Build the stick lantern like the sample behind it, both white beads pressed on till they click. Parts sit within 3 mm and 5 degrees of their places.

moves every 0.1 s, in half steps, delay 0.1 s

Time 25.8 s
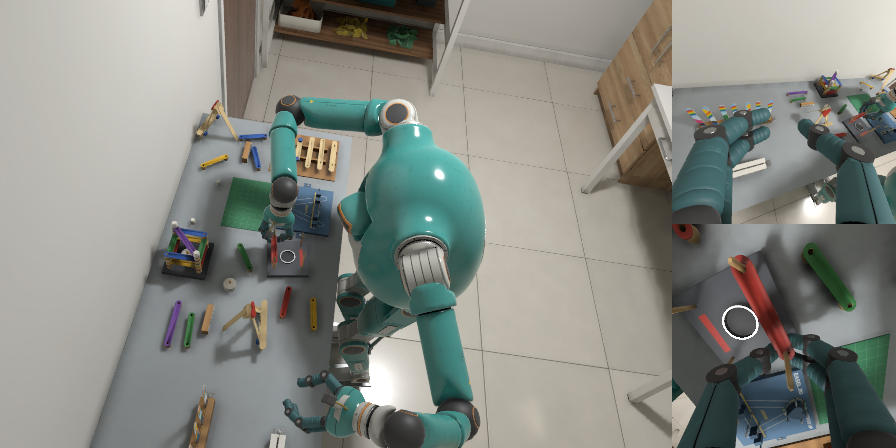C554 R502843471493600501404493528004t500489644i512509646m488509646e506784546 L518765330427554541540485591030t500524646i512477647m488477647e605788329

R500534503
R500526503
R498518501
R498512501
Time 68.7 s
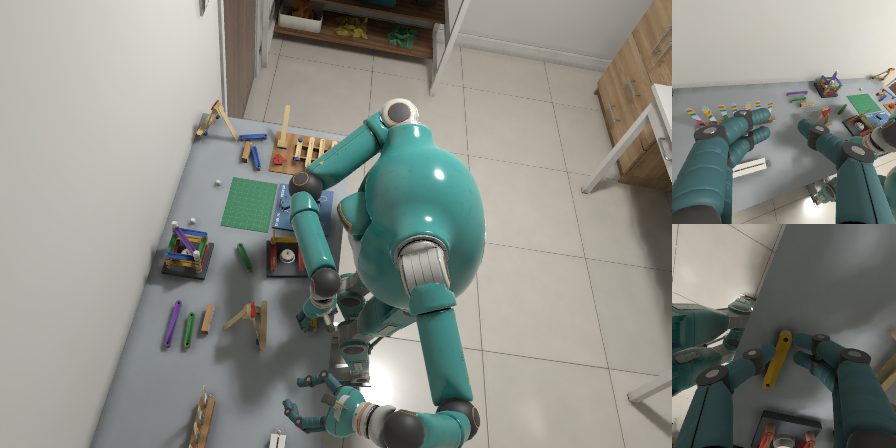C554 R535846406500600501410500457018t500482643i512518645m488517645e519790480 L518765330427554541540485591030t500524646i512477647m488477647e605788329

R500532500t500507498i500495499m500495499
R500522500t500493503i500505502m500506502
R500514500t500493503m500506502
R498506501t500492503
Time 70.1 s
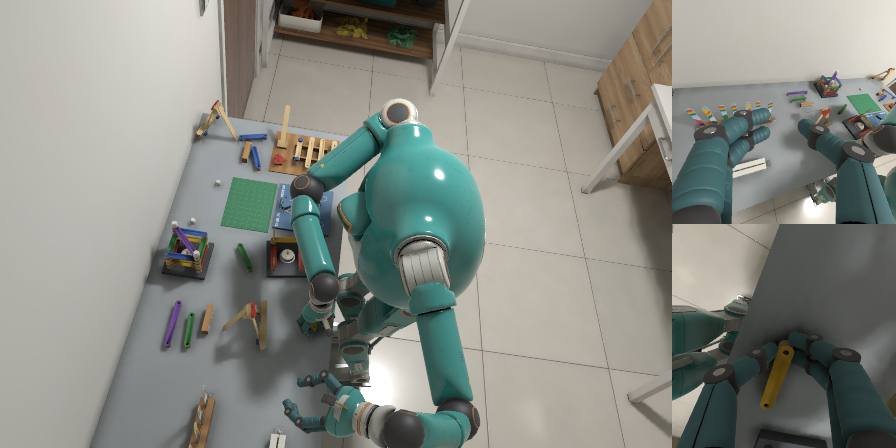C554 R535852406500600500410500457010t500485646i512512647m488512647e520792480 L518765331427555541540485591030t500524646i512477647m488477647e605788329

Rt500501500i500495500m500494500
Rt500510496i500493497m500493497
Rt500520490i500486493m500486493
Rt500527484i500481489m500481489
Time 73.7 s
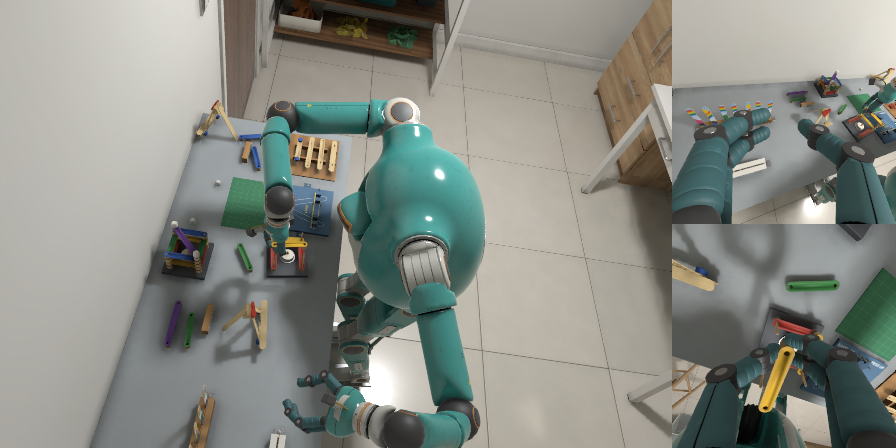C554 R503822451499600508454493589004t500489644i512509646m488509646e500768522 L518765330427554541540485591030t500524646i512477647m488477647e606788329

R503506493501500502500
R504506495
R504506495501502502500
R502506496
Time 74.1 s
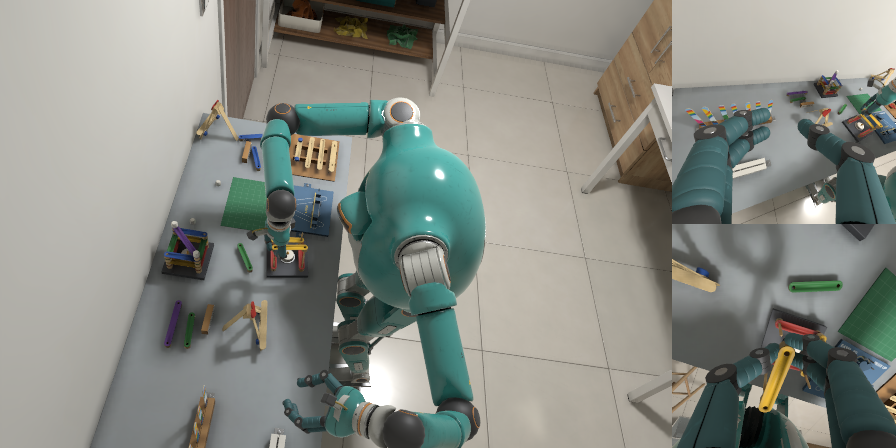C554 R503824450498600508455492589004t500489644i512509646m488509646e500768520 L518765330427554541540485591030t500524646i512477647m488477647e606788329

R500506497t500524488i500480490
R500508500
R500510500
R500512500
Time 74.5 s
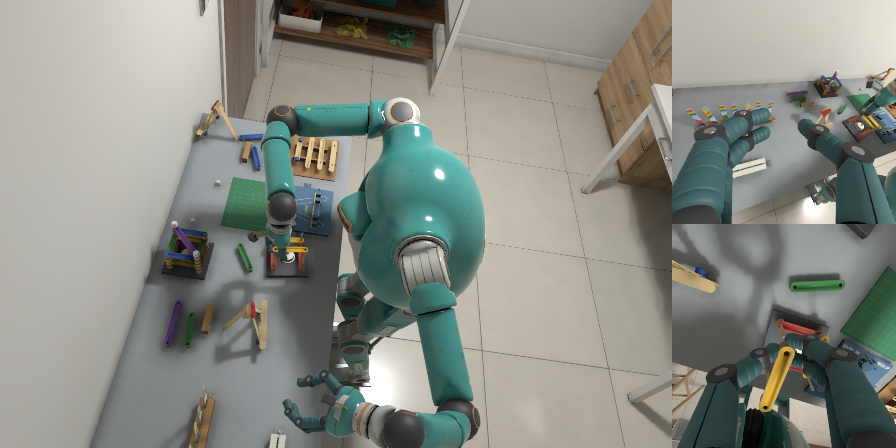C554 R503825450497600509455491589004t500489645i512509646m488509646e500769520 L518765330427554541540485591030t500524646i512477647m488477647e606788329

R500512500
R500512500
R500512500
R500510500
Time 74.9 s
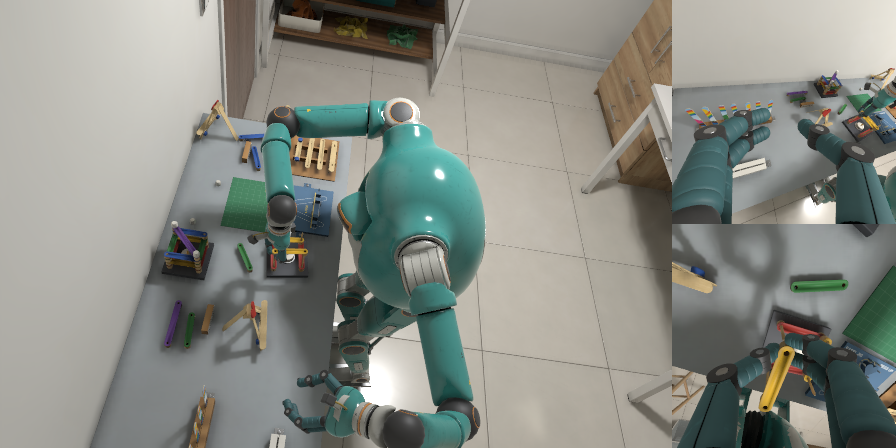C554 R503828449497600508455491589004t500489645i512509646m488509646e500770520 L518765330427554541540485591030t500524646i512477647m488477647e606788329

R500510500
R500512500
R500512500
R500510500
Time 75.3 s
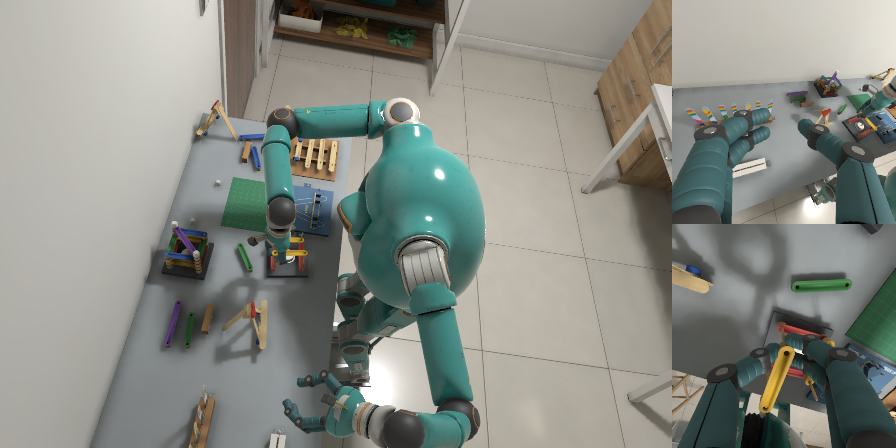C554 R504830449497600509455491589004t500489645i512509646m488509646e500772520 L518765330427554541540485591030t500524646i512477647m488477647e605788329

R500510500
R500510500
R500510500
hold
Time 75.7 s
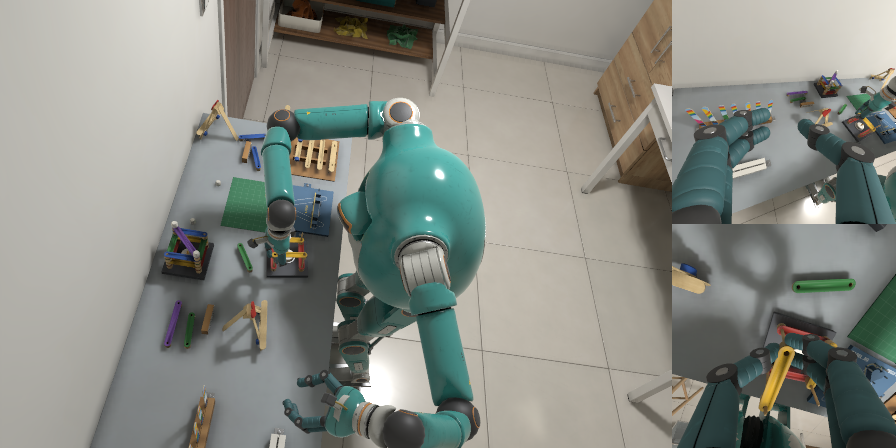C554 R503832449497600508455491589004t500489645i512509646m488509646e501773520 L518765330427554541540485591030t500524646i512477647m488477647e606788329

hold
hold
R498504501
R498510501
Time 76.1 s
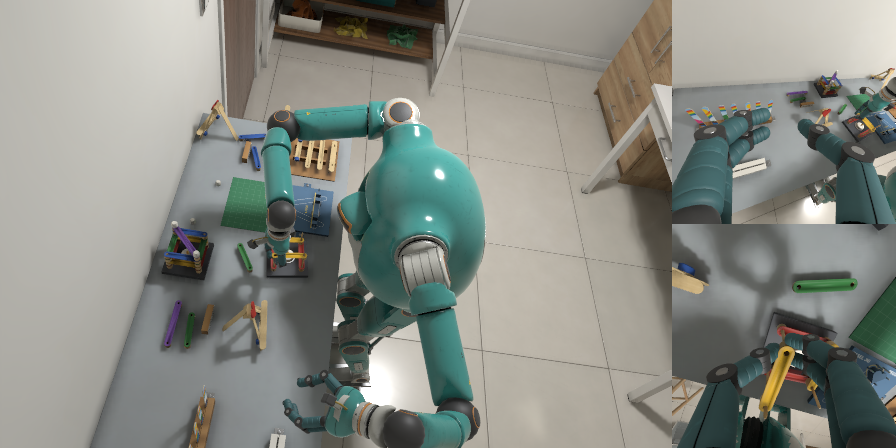C554 R503833449497600508455491589004t500489645i512509646m488509646e501773520 L518765330427554541540485591030t500524646i512477647m488477647e606788329

R500522500
R500530500
R501536502
R500536500
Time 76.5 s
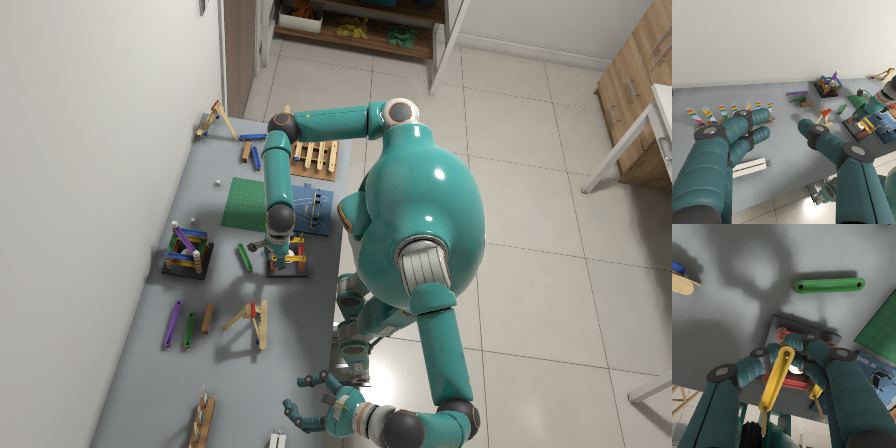C554 R503839450497600508455491589004t500489645i512509646m488509646e501777520 L518765330427554541540485591030t500524646i512477647m488477647e606788329

R498532501
R498526501501500502500
R501518502
R501510502
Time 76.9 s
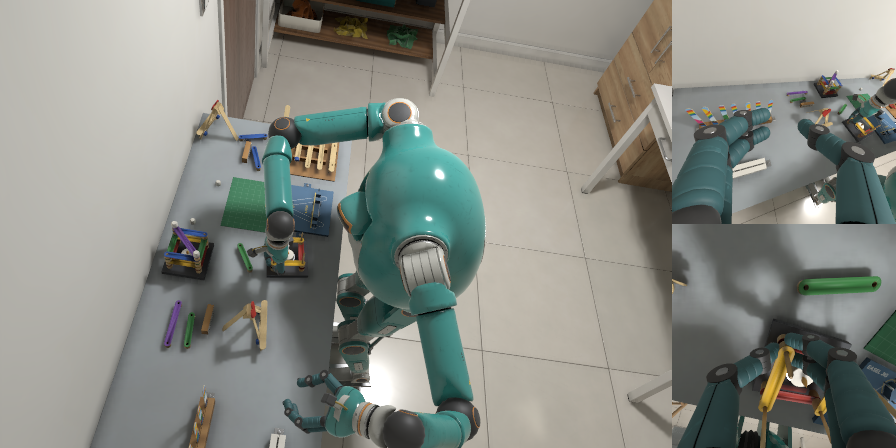C554 R503844449497600509455491589004t500489645i512509646m488509646e502780519 L518765330427554541540485591030t500524646i512477647m488477647e606788329

R498504501
hold
hold
Rt500513494i500489495m500490496
R498500501t500499500i500499500m500499500
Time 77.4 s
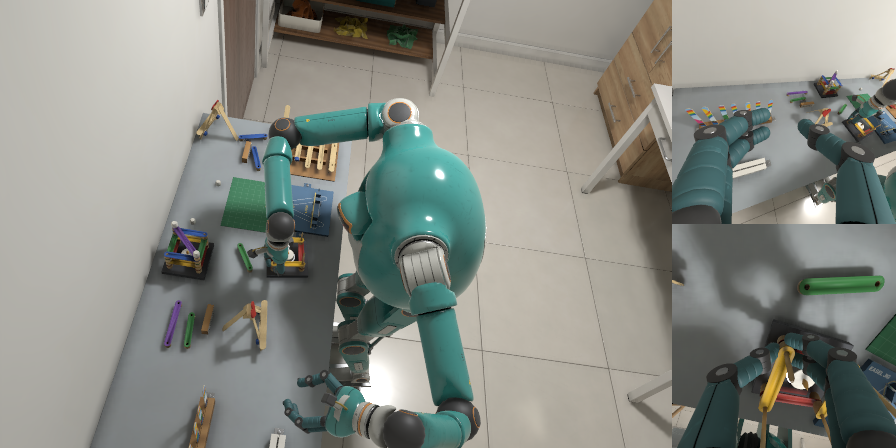C554 R503845449497600509455491589004t500489645i512509646m488509646e502780519 L518765330427554541540485591030t500524646i512477647m488477647e606788329

Rt500498500i500501500m500501500
R500498500t500498500i500503500m500502500
Rt500497500i500504500m500504500
R500494500t500493500i500510500m500509500
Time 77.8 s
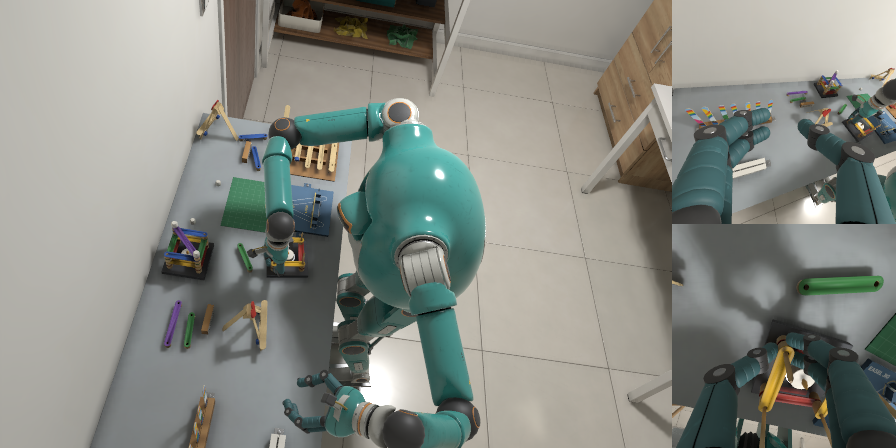C554 R503845450497600509455491589010t500485645i512511646m488512646e502780519 L518765330427555541540485591030t500524646i512477647m488477647e605788329

R500484500t500490500i500511500m500511500
R500468500t500493500m500508500e494476502
R495438503499498498500e490460507
R487414509499492498500e489450512
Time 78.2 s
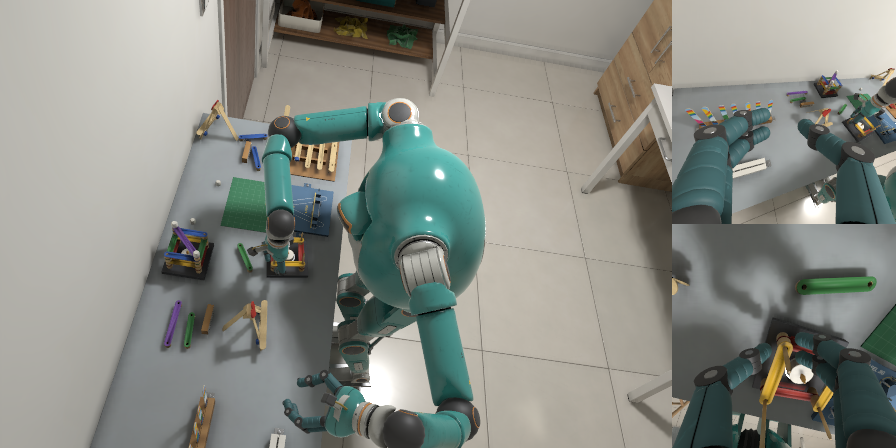C554 R503840450497600509455491589029t500476645i512522646m488522646e501775520 L518765330427554541540485591030t500524646i512477647m488477647e605788329

R471422521499474498500e493454525
R455450534499452496500e498466538
R442486543497432492500e500486549
R436516548494420492500e503502554
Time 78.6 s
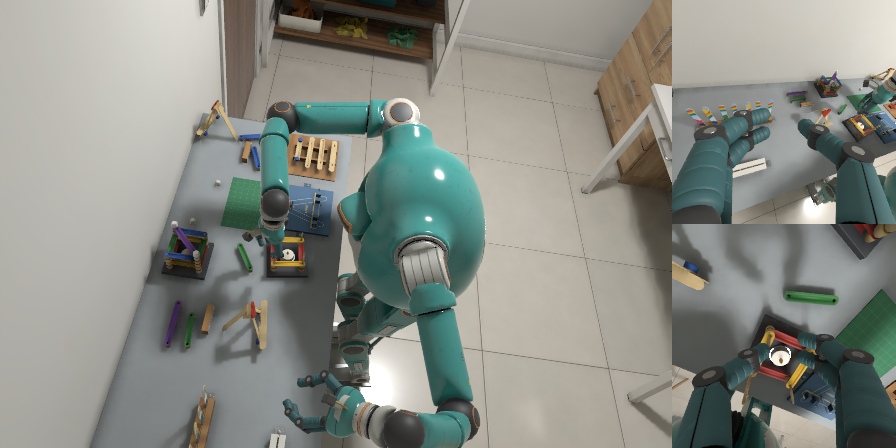C554 R496826455497600507434493575030t500476645i512523646m488523646e500768528 L518765330427554541540485591030t500524646i512477647m488477647e605788329

R432532550495414493500
R436536548495412496500
R444550542495420496500
R452556536496432498500
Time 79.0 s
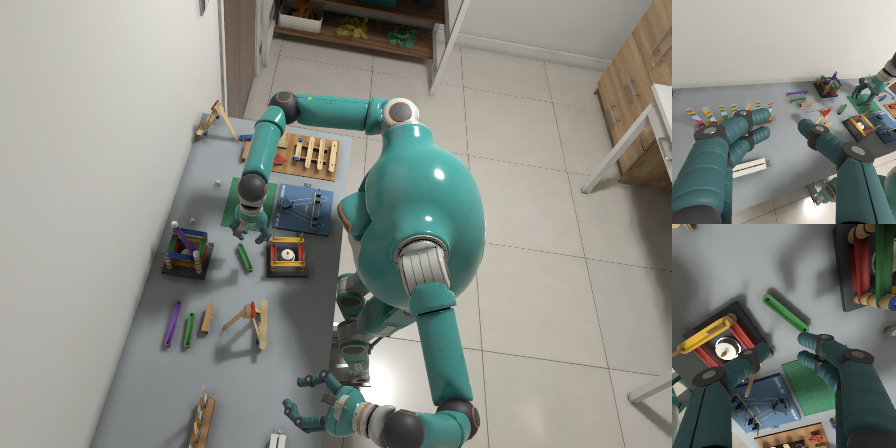C554 R482833465500600502402499522030t500476645i512523646m488523646e501771537 L518765330427554541540485591030t500524646i512477647m488477647e605788329

R470550523497456500500
R487536509498478501500
R498518501
R502506499
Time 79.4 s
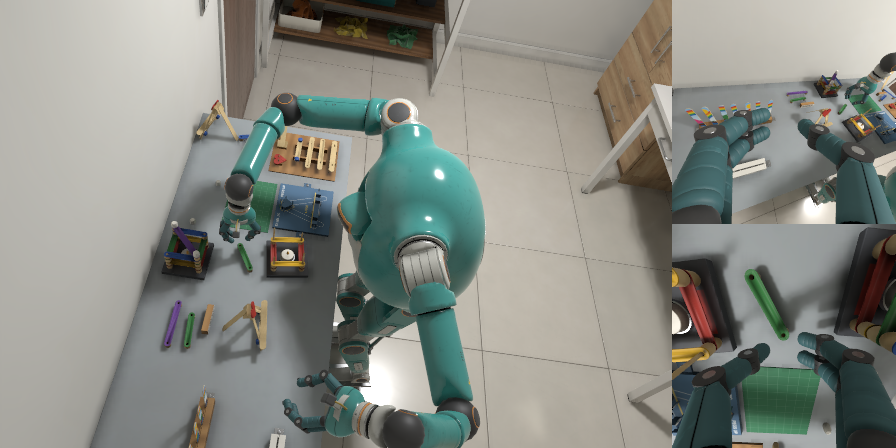C554 R476842469500600500400500494030t500476645i512523646m488523646e502775539 L518765331427554541540485591030t500524646i512477647m488477647e605788329

hold
hold
hold
R502506499t500502500i500499500m500499500
R503512500t500510497i500492498m500492498
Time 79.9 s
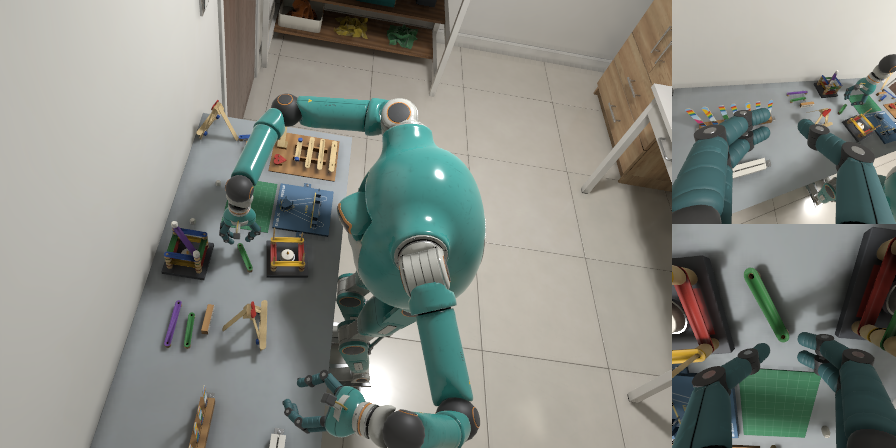C554 R477843468500600500400500494030t500476645i512523646m488522646e502776539 L518765330427554541540485591030t500524646i512477647m488477647e605788329

R506520501t500502500i500498500m500498500
R506526501t500511497i500491498m500491498
R504530499t500497501i500502501m500502501
R502530499t500497502i500502501
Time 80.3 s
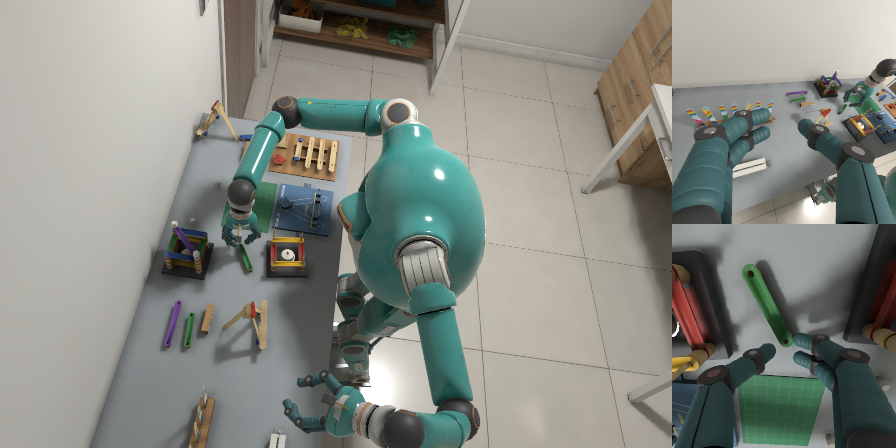C554 R478848469500600500400500494015t500484643i512516645m488516645e503779539 L518765330427554541540485591030t500524646i512477647m488477647e605788329

R500526500e499506496
R501522502
R500516500t500499500
R500512500
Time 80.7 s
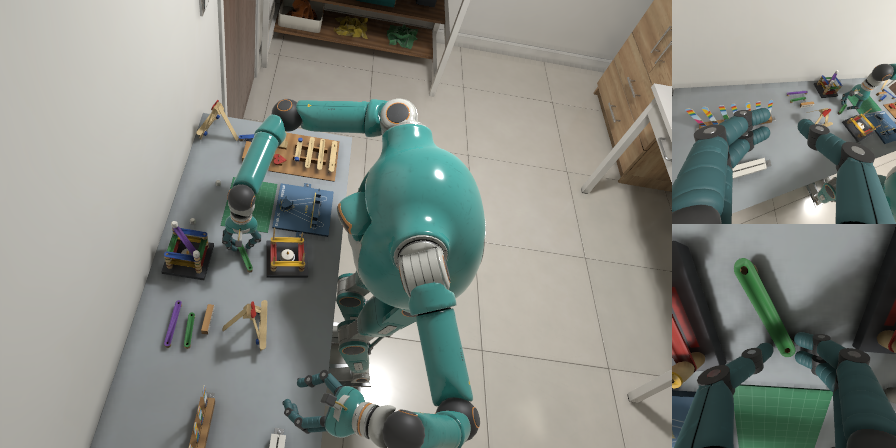C554 R478853469500600500400500494024t500479646i512520646m488520646e503780538 L518765330427554541540485591030t500524646i512477647m488477647e605788329

hold
hold
Rt500504500i500496500m500496500
hold
Rt500505500i500495500m500495500
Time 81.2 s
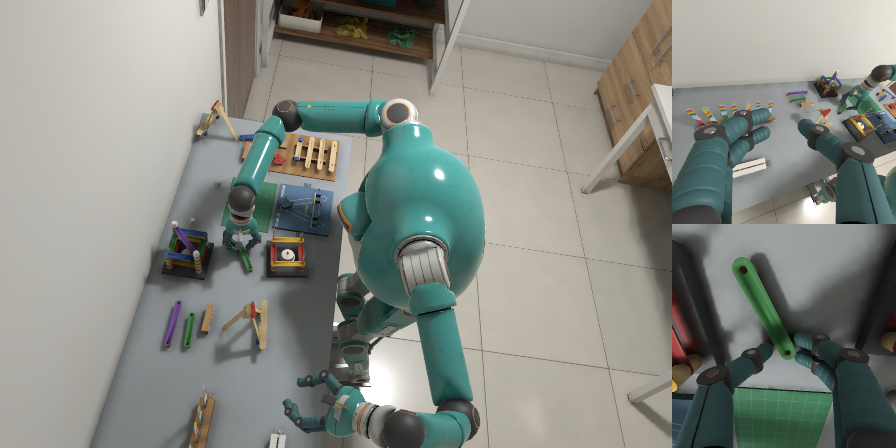C554 R478853468500600500400500494020t500481645i512517646m488518646e503781538 L518765330427554541540485591030t500524646i512477647m488477647e605788329

Rt500505500i500495500m500495500
Rt500505500i500495500m500495500
Rt500505500i500495500m500495500
Rt500505500i500495500m500495500
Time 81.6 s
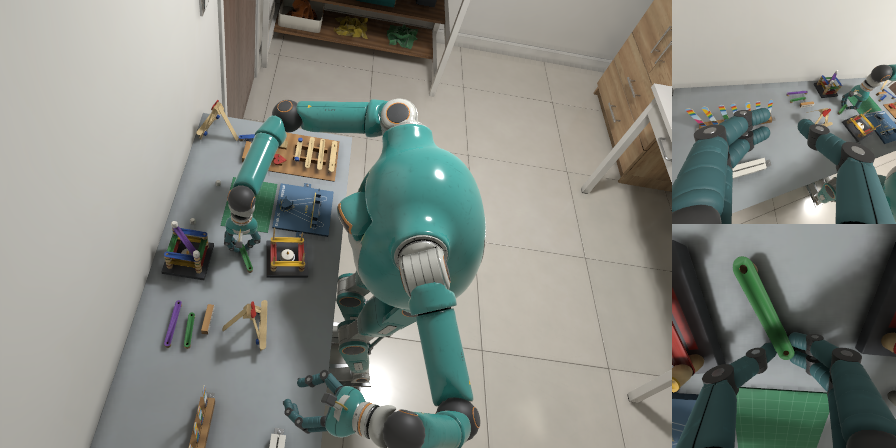C554 R478853468500600500400500494010t500485646i512512647m488512647e503781538 L518765330427554541540485591030t500524646i512477647m488477647e605788329

Rt500505500i500495500m500495500
Rt500505498i500497499m500497499
Rt500515493i500489495m500490495
R498506501501500502500t500524487i500482491m500483491
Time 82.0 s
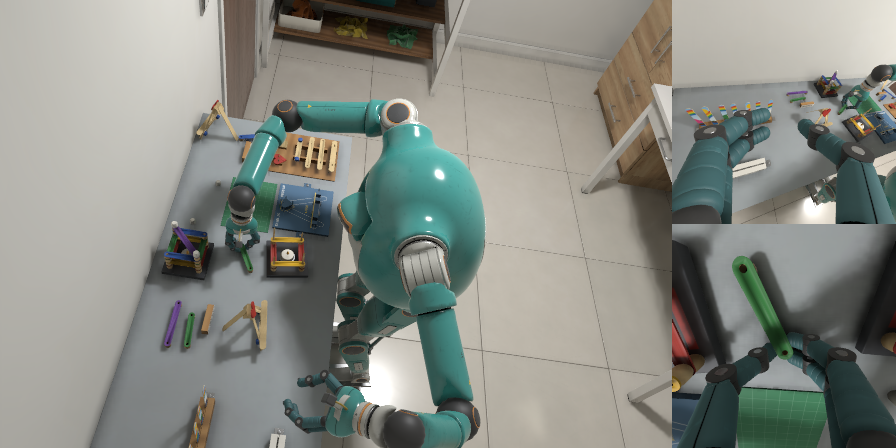C554 R478853468500600500400500494006t500487645i512510647m488510646e503781538 L518765330427555541540485591030t500524646i512477647m488477647e605788329

R498504501t500526485i500480489m500481490
Ri500480490
hold
Rm500481490
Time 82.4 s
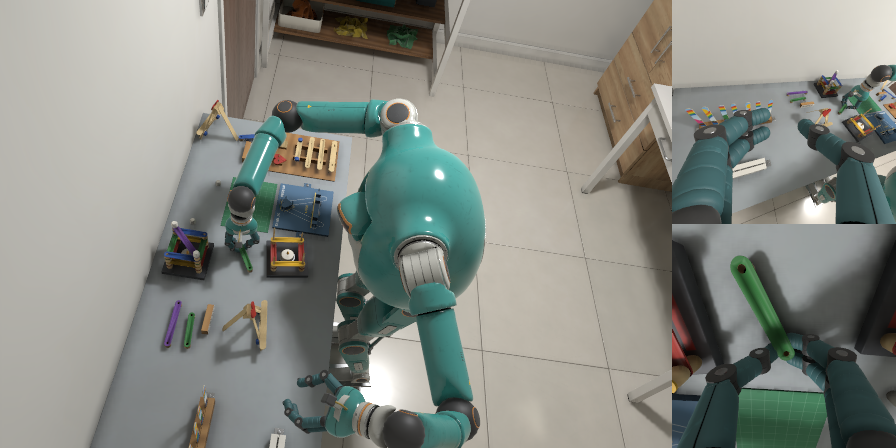C554 R478853468500600500400500494004t500488644i512509646m488509646e503781538 L518765330427554541540485591030t500524646i512477647m488477647e605788329

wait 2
R501484502
R501462502
R506424501
R517398500500504500500
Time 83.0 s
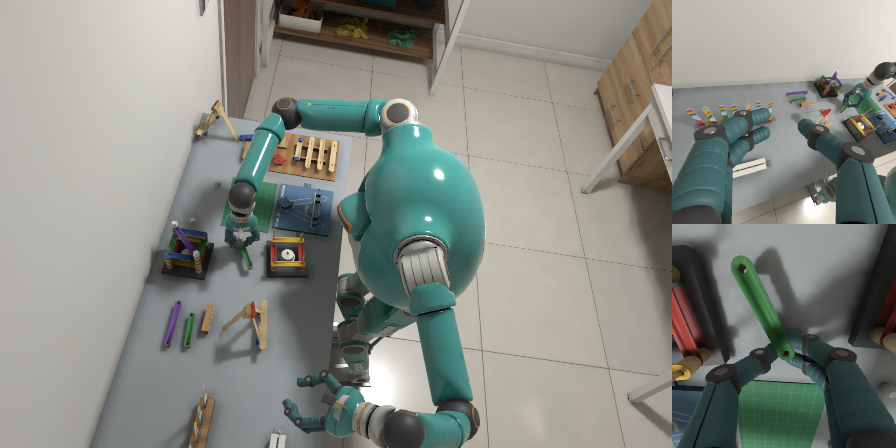C554 R478845469500600500400500494004t500488644i512509646m488509646e502776540 L518765330427554541540485591030t500524646i512477647m488477647e605788329

R537386504500516500500
R557394509500528503500e501442529
R579412515501536504500e506450533
R596436518501538504500e507464531
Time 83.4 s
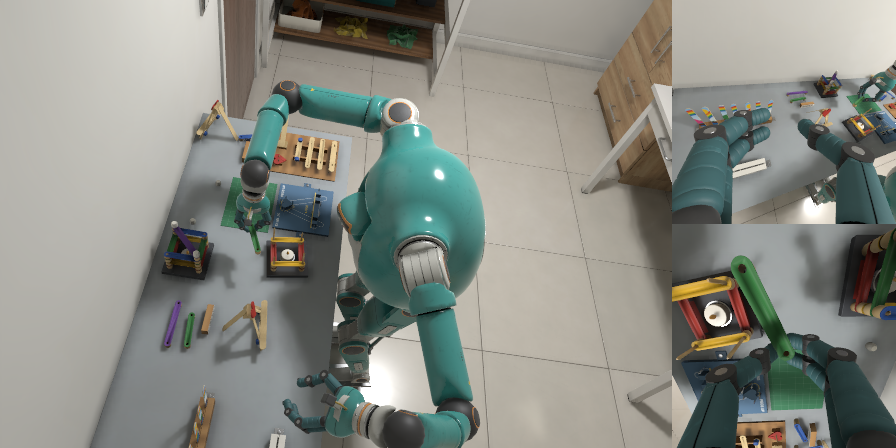C554 R490822471497600500401497512004t500488644i512509646m488509646e502765545 L518765330427554541540485591030t500524646i512477647m488477647e605788329

R590466517500530503500
R572492513500520503500
R542512507500512500500
R518524505
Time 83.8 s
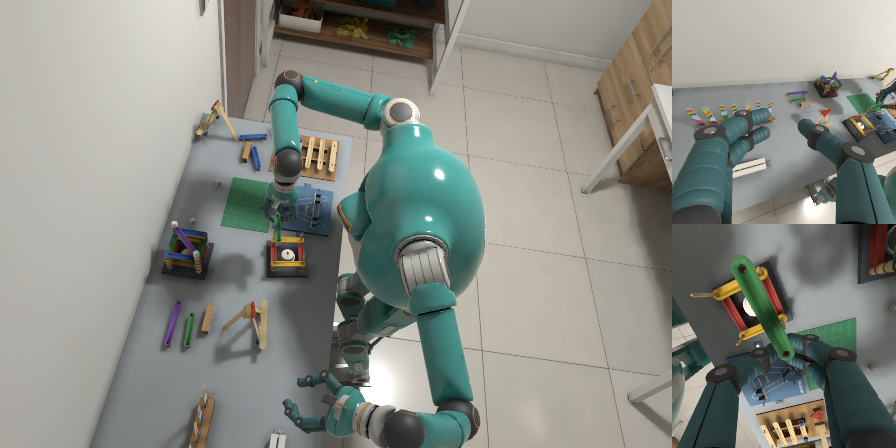C554 R505819474494600500404494528004t500488644i512509646m488509646e503763549 L518765330427554541540485591030t500524646i512477647m488477647e605788329

R506520501500502497500
hold
hold
hold
hold
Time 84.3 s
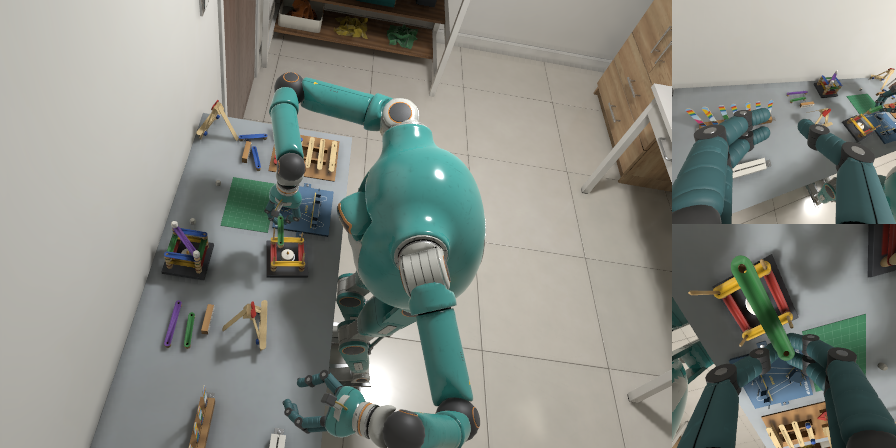C554 R506821474495600501404495529004t500488644i512509646m488509646e504764549 L518765330427554541540485591030t500524646i512477647m488477647e605788329

R497500500
R495502496501500502500
R494504495
R494504495t500524487
R494504495498500501500
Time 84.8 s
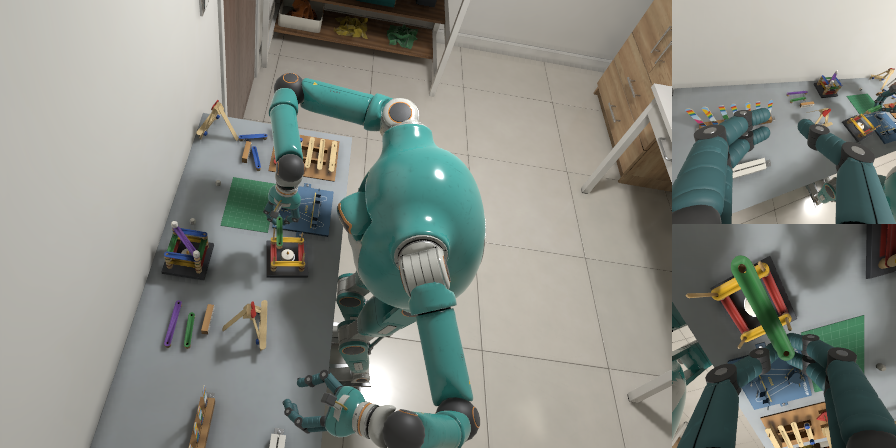C554 R505822474494600501405494529004t500488644i512509646m488509646e503765548 L518765330427554541540485591030t500524646i512477647m488477647e605788329

R494504495
R493504493
R494504492501498502500
R493504493
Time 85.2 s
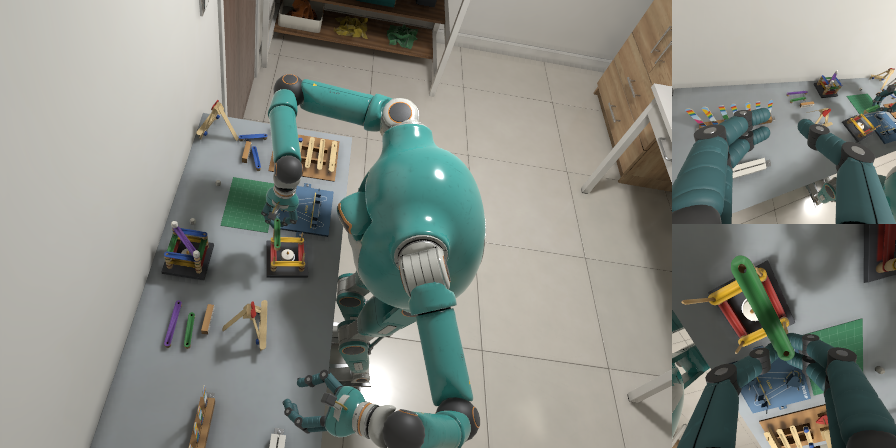C554 R503823472494600500405494529004t500488644i512509646m488509646e503765547 L518765331427554541540485591030t500524646i512477647m488477647e605788329

R494504495
R495506496
R498506497
R499506498
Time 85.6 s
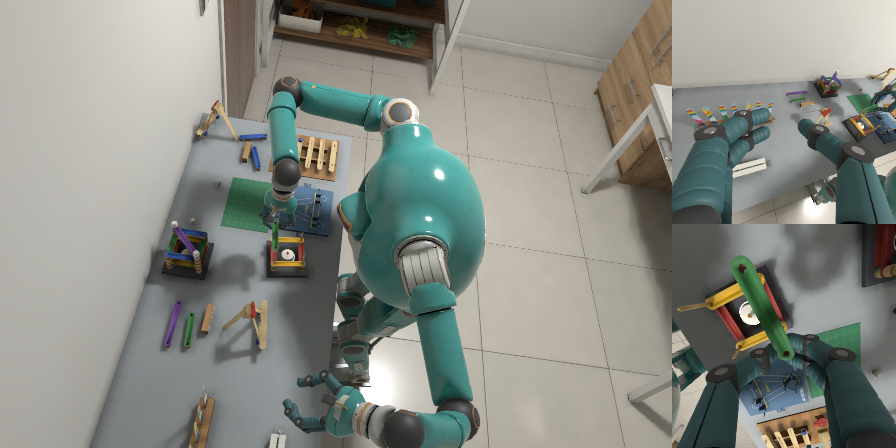C554 R502824471493600501404493528004t500488644i512509646m488509646e503766546 L518765330427554541540485591030t500524646i512477647m488477647e605788329

R499508498
R500512500
R500512500
R500510500
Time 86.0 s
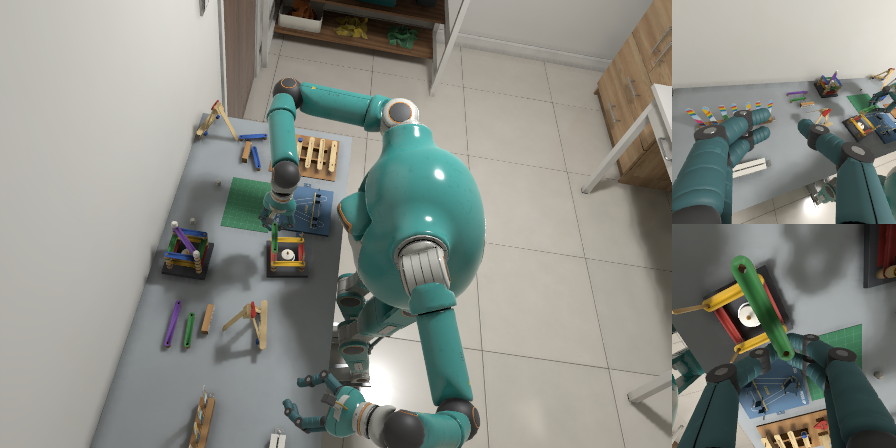C554 R502826471493600501404493528004t500488644i512509646m488509646e503767546 L518765330427554541540485591030t500524646i512477647m488477647e605788329

R498510501
R498512501
R500512500
R500512500
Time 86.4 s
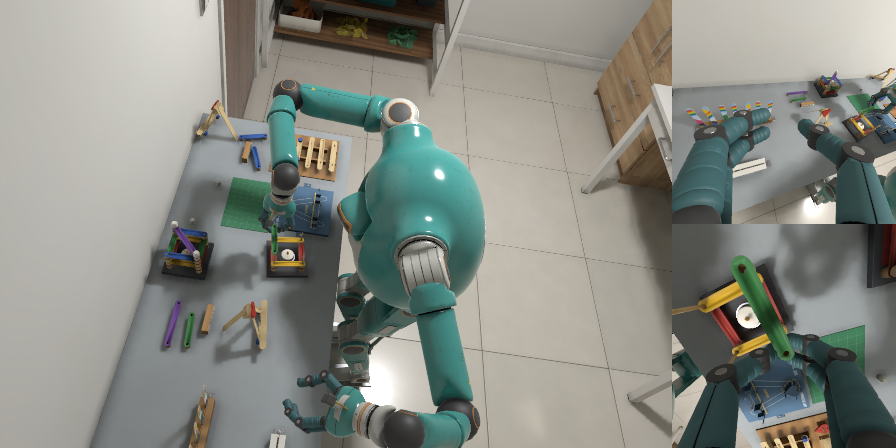C554 R502828471493600501404493528004t500488644i512509646m488509646e503769546 L518765330427554541540485591030t500524646i512477647m488477647e605788329

R500512500i500479489
R500510500
R500510500
R498512501
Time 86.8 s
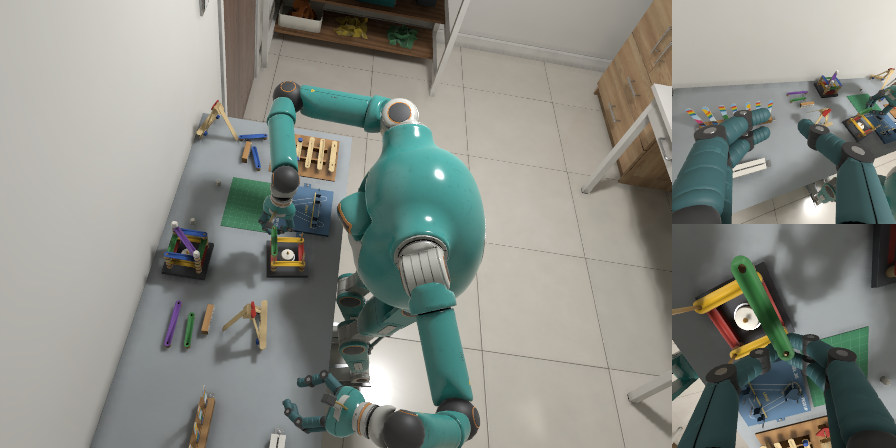C554 R502830471493600501404493528004t500488644i512509646m488509646e503770546 L518765330427554541540485591030t500524646i512477647m488477647e605788329

R498512501
R500508500
hold
hold
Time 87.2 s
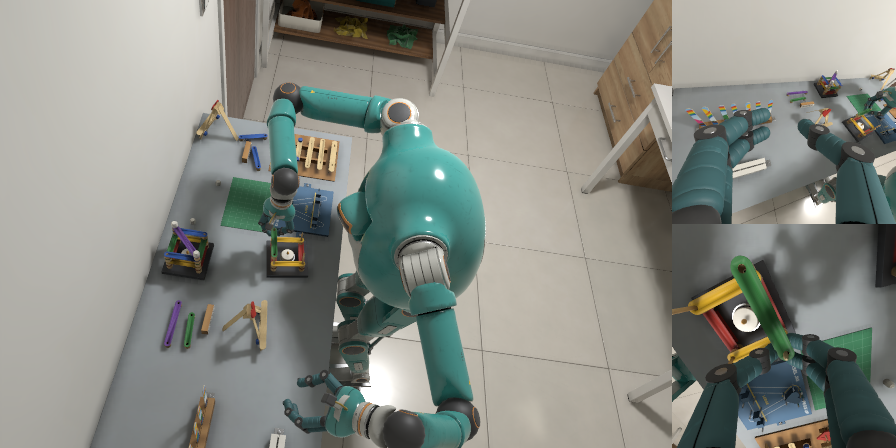C554 R502832471493600501404493528004t500488644i512509646m488509646e503771546 L518765330427554541540485591030t500524646i512477647m488477647e605788329

hold
R498506501501500502500
R498512501
R500522500
R500530500
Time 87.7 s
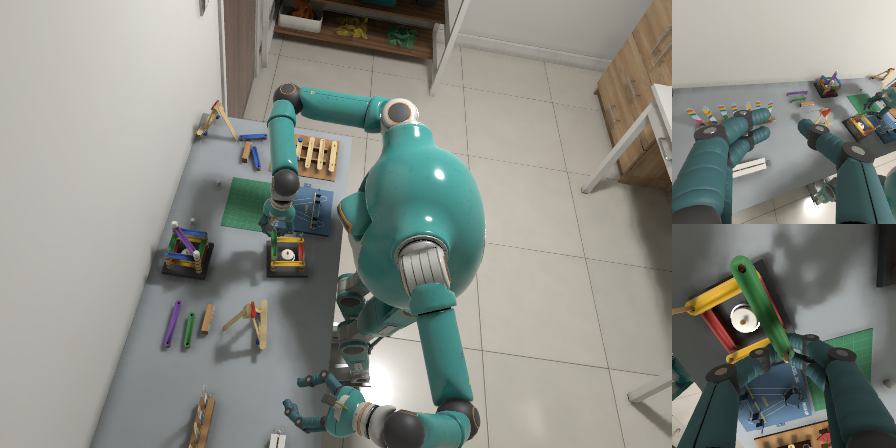C554 R502834471492600501404492528004t500488644i512509646m488509646e503772545 L518765330427554541540485591030t500524646i512477647m488477647e605788329

R498530501
R500524500
R500518500
R498512501
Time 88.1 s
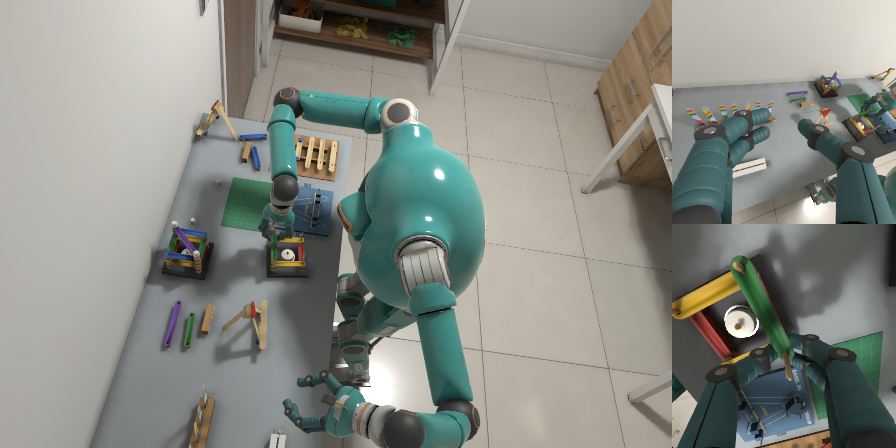C554 R502840471492600501404492528004t500488644i512509646m488509646e504776545 L518765330427554541540485591030t500524646i512477647m488477647e605788329

Rt500523488
hold
hold
R500500500
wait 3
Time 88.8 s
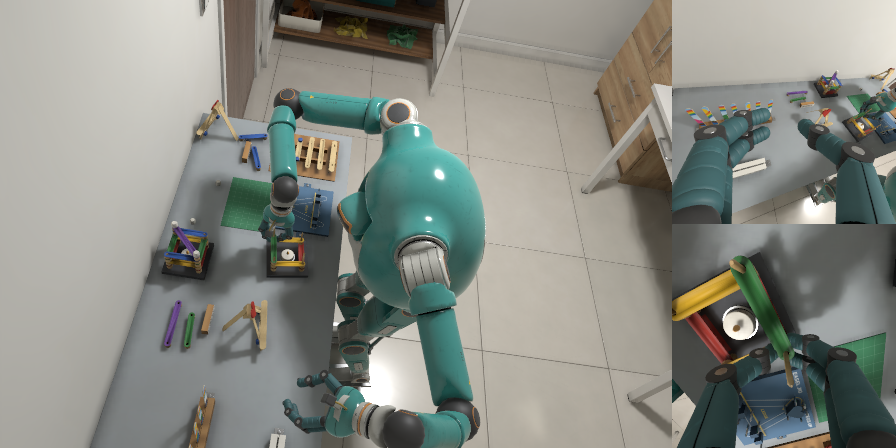C554 R502840471492600501404493528004t500488644i512509646m488509646e504776545 L518765330427554541540485591030t500524646i512477647m488477647e605788329

Rt500515494i500487494m500488495
Rt500503499i500498499m500498499
Rt500499500i500501500m500501500
Rt500498500i500502500m500502500
Rt500497500i500503500m500503500
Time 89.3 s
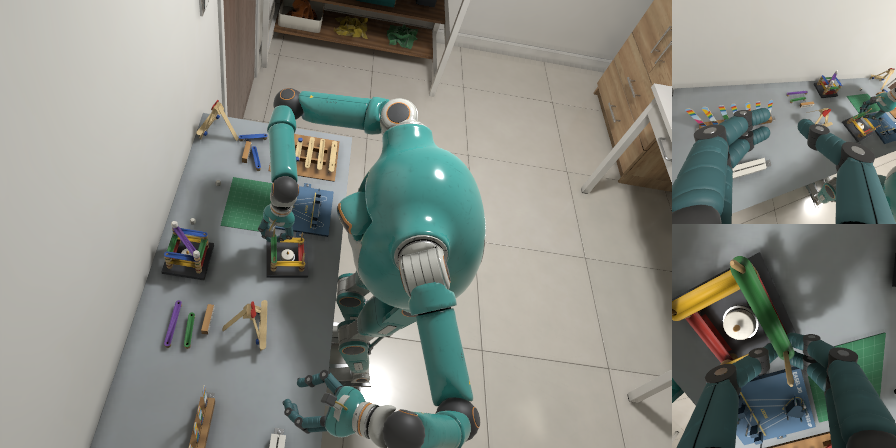C554 R502840471492600501404492528007t500487645i512511646m488511646e504776545 L518765330427554541540485591030t500524646i512477647m488477647e605788329

Rt500493500i500508500m500507500
Rt500491500i500509500m500509500
Rt500491501i500506500m500506500
Rt500492501
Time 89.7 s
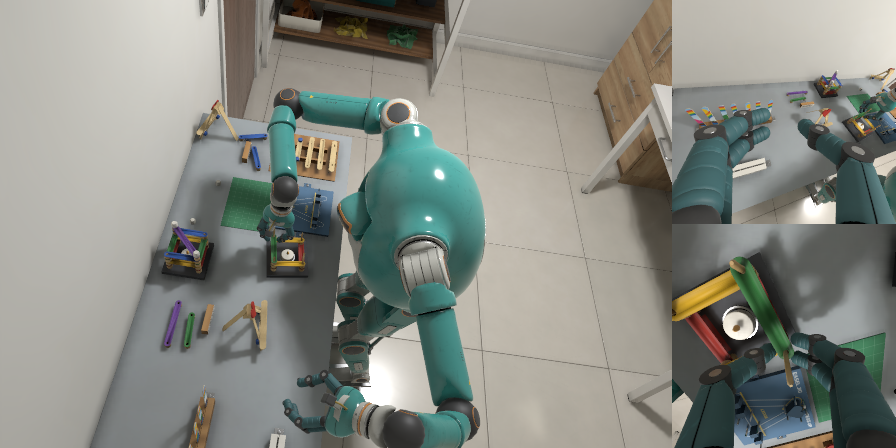C554 R502840471492600501404492528021t500481644i512518646m488518646e504776545 L518765330427554541540485591030t500524646i512477647m488477647e605788329

R500502500t500493501
Rt500494501
hold
Rt500497501
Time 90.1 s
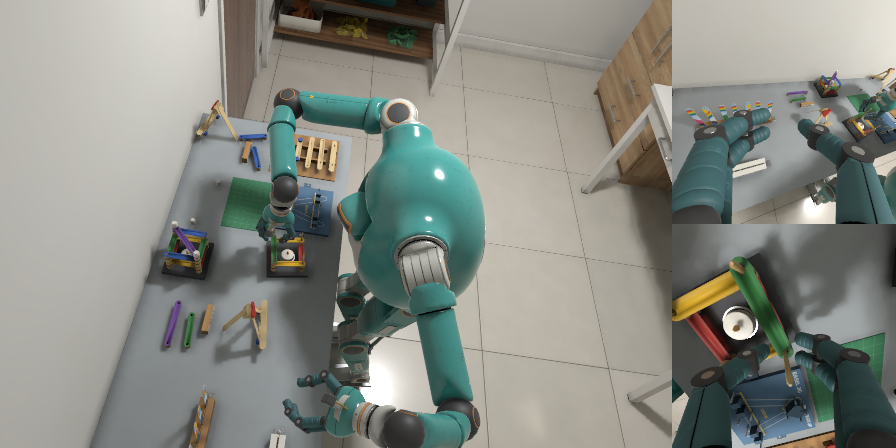C554 R502840471493600501404493528028t500475645i512520646m488520646e504776545 L518765330427554541540485591030t500524646i512477647m488477647e605788329

Rt500498502
hold
Rt500499502
L495504503
Rt500499501 L489510508499500496500
Rt500499501 L479516512500502493500e483502497
L471524518500502490500e471506496
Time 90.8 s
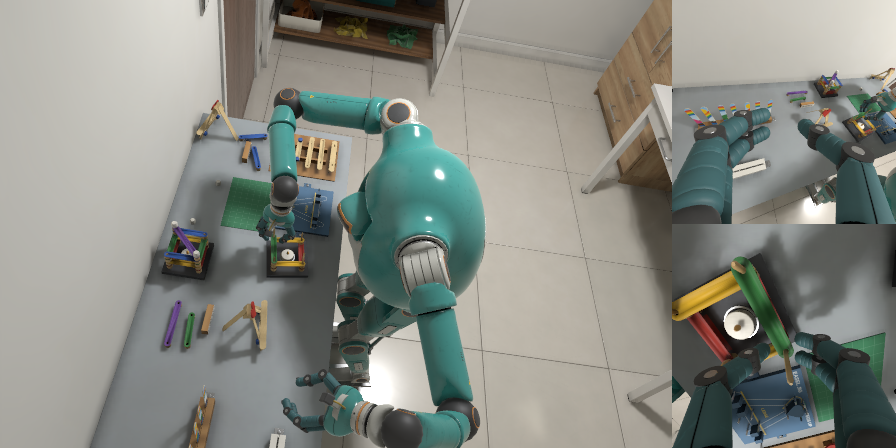C554 R502839471493600501404493528027t500476646i512520646m488520646e504775545 L517767332428556541539485591030t500524646i512477647m488477647e604788328

L462530526498502487500e465504495
Rt500500501 L457536533497502485500e462500495
Rt500500501 L453540540496504483500e458502495
Rt500500499 L451542544493504480500e452498494
